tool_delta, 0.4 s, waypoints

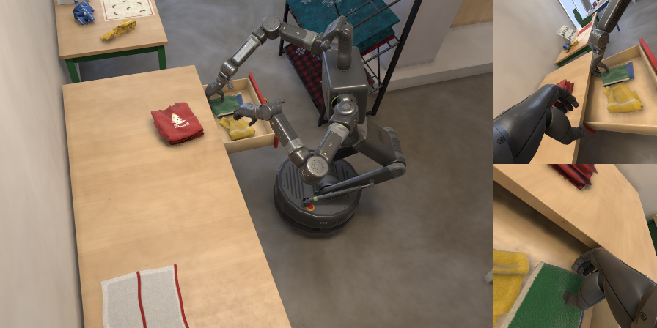R -67 1677 1740, 16 99 4, -96 16 -22, 48, tips 15 15 124, 21 79 125, 4 78 125, -13 80 122, -27 81 109. L 84 1460 1410, -15 98 14, 72 21 -66, 39, tips 15 -20 124, 21 -74 125, 4 -74 125, -13 -75 122, -28 -77 109. Base. Camera 2383, 5 78 62, 100 -6 0

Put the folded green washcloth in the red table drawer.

R512489435483499492504t500499500i500501500m501509500r500501500l500500500 L500500500500500500501t500500500i500500500m500500500r500500500l500500500 B500500500
